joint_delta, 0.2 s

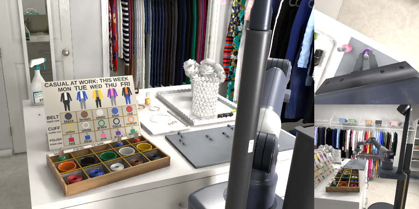R joints 47 67 30 0 66 0, 550 -529 1018, 20 -22 -96, -73 -68 0, 16. Torso joints 580. Base. Camera -624 626 1592, 86 -37 -34, -39 -92 3

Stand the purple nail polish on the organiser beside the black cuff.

R492463504502538476484 B500500500
